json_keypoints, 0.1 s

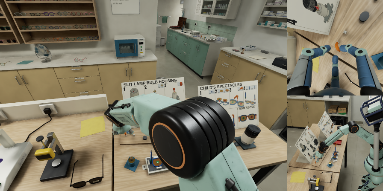R 550 363 92, 44 5 -90, -89 -9 -45, 29, tips 0 -22 146, 19 11 147, -19 12 146. Base. Camera 59 216 659, 83 6 -56, 8 -100 0
{"arm": {"points": [496.6, 357.0, 199.6, 571.4, 364.6, 103.0, 528.0, 360.4, 81.3], "thumb": [0.0, -22.3, 146.3], "index": [19.2, 11.4, 146.5], "middle": [-19.2, 11.6, 146.4]}, "base": [0.0, 0.0, 0.000]}

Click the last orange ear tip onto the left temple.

{"arm": {"points": [504.7, 358.2, 178.2, 580.3, 366.6, 82.3, 537.0, 362.0, 60.1], "thumb": [0.0, -22.4, 146.3], "index": [19.1, 11.5, 145.8], "middle": [-20.0, 11.9, 146.6]}}
